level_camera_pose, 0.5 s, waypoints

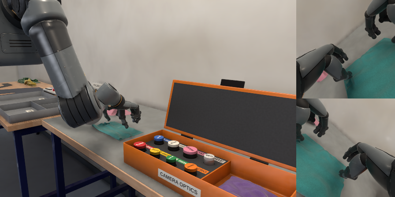R -82 343 1056, 16 97 18, 64 -24 73, 40, tips 17 19 124, 26 75 125, 6 75 125, -13 40 67. L -181 346 1174, 20 97 14, -78 25 -57, 40, tips 17 -19 123, 26 -75 124, 6 -75 124, -13 -40 66. Camera 397, 0 21 98, 100 0 0
R480586514516597518564476573040t500500500i500500500m500500500r500500500 L455587544520597514422525443040t500500500i500500500m500500500r500500500

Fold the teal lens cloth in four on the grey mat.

R481586515515597517564477573040m500501500 L455587545520597514421525443040m500501500
